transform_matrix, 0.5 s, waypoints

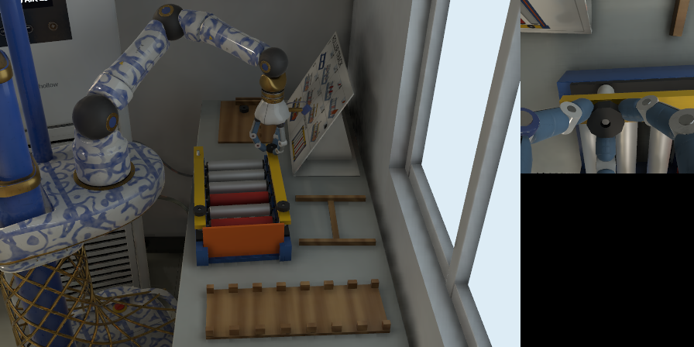R 483 -151 115, 0 1 -100, -84 -53 0, 25, tips 0 -22 145, 17 9 145, -18 9 145. Base. Camera -302 -1437 1071, 41 71 -57, 87 -50 0
matrix: 0.535 -0.845 -0.003 0.483 -0.845 -0.535 0.005 -0.151 -0.006 0.000 -1.000 0.115; gripper: 0.025; thumb: 0.000 -0.022 0.145; index: 0.017 0.009 0.145; middle: -0.018 0.009 0.145
base: 0.000 0.000 0.000

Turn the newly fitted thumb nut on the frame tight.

matrix: 0.891 -0.454 -0.005 0.484 -0.454 -0.891 0.002 -0.151 -0.005 0.000 -1.000 0.116; gripper: 0.032; thumb: 0.000 -0.025 0.145; index: 0.020 0.012 0.145; middle: -0.020 0.010 0.146
base: 0.000 0.000 0.001
